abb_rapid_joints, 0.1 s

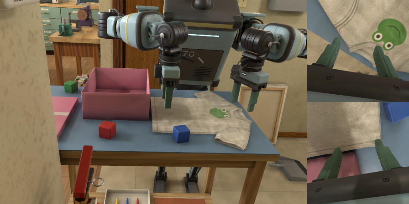R joints 128 25 -92 75 97 -94 -45, 602 -150 92, -1 0 -100, 100 9 -1, 61. L joints 123 22 -84 81 91 -97 -2, 573 105 81, -1 0 -100, -87 -49 0, 61. Torso joints 365. Base. Camera 1342 -193 434, -90 0 -43, -3 100 5
T_ROB_R: MoveAbsJ [128.0,24.9,-91.5,74.8,96.5,-93.9,-45.3], vmax, fine, tool0;
T_ROB_R: g_MoveTo 61.0;
T_ROB_L: MoveAbsJ [122.6,22.2,-84.3,80.8,91.5,-97.1,-1.8], vmax, fine, tool0;
T_ROB_L: g_MoveTo 61.0;
Set_torso [364.6];
Set_base [0.0,0.0,0.0];

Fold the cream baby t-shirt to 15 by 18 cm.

T_ROB_R: MoveAbsJ [126.5,25.1,-91.8,75.0,95.4,-92.7,-45.2], vmax, fine, tool0;
T_ROB_R: g_MoveTo 56.0;
T_ROB_L: MoveAbsJ [121.6,22.3,-84.5,80.8,90.1,-96.2,-9.5], vmax, fine, tool0;
T_ROB_L: g_MoveTo 56.0;
Set_base [-0.1,-0.1,0.0];
